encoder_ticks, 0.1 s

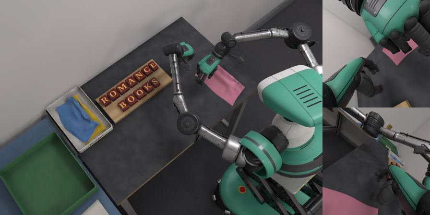R joints 121 27 -88 90 122 -57 -31, 533 81 99, 0 15 -99, 1 99 15, 39, tips 15 20 124, 24 74 125, 6 74 125, -10 40 66, -21 39 59. L joints 109 25 -64 60 98 -85 -60, 683 89 97, 20 7 -98, 2 100 8, 40, tips 15 -20 124, 23 -75 125, 6 -75 125, -10 -40 66, -21 -40 59. Torso joints 89. Base. Camera -6 737 1520, 36 -25 -90, -64 -77 -4
3428,2360,1048,3078,3431,1405,1693,39,15,20,124,24,74,125,6,74,125,-10,40,66,-21,39,59,3292,2332,1318,2734,3166,1080,1368,40,15,-20,124,23,-75,125,6,-75,125,-10,-40,66,-21,-40,59,89,0,0,2048

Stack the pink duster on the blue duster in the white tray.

3444,2421,1038,3154,3429,1402,1713,39,15,20,124,24,74,125,6,74,125,-10,40,65,-21,39,60,3284,2319,1319,2760,3177,1082,1416,40,15,-19,124,23,-75,125,6,-75,125,-10,-41,66,-21,-40,59,90,0,0,2048
